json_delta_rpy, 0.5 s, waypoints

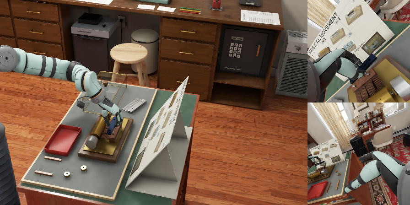R 411 -135 1013, -5 91 -41, 99 1 -11, 81, tips 13 -10 103, 18 89 104, 3 90 105. L 525 388 936, 0 0 -100, -91 -43 0, 14, tips 13 -26 104, 17 -53 105, 3 -52 106. Base. Camera 1328 -485 1894, -46 67 -58, 80 59 4

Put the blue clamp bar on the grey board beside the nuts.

{"right": {"position": {"x": 0.6, "y": -0.4, "z": -0.2}, "rotation": {"roll": 0.1, "pitch": 0.0, "yaw": 0.0}}, "left": {"position": {"x": 53.8, "y": -119.5, "z": -30.8}, "rotation": {"roll": -0.2, "pitch": -0.1, "yaw": 5.9}, "grip": 0.00, "thumb": {"thumb_x": 0.8, "thumb_y": -13.2, "thumb_z": -3.7}, "index": {"index_x": -0.2, "index_y": 7.5, "index_z": -2.5}, "middle": {"middle_x": 0.3, "middle_y": 5.3, "middle_z": -2.2}}}
